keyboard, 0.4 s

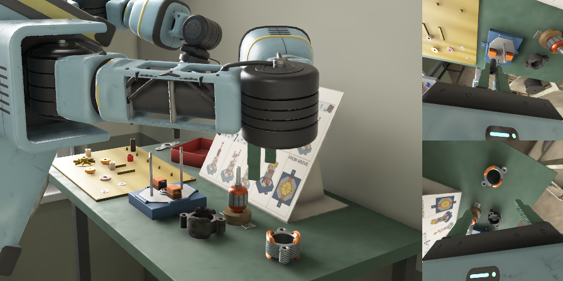R 96 340 1019, 0 100 0, -37 0 -93, 94. L -73 329 1285, -26 95 -16, 54 0 -84, 14. Base. Camera 500, 0 28 96, 100 0 0

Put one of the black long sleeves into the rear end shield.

L> d10 s27 q1 x4
